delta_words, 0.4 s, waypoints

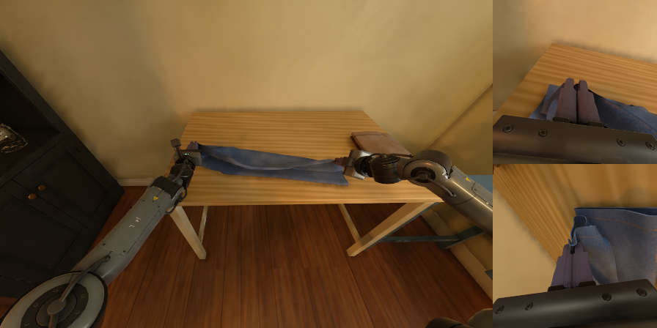R 382 471 485, -10 61 78, -28 74 -61, 4. L -226 444 559, -4 14 99, 100 0 4, 6. Base. Head -32 45. Camera 1333, 0 71 71, 100 0 0

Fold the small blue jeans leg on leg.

R down 12 near 22 tipaway 4 tipright 2 close 4 L right 1 down 7 near 4 tipaway 0 open 1 B500500500 E501500
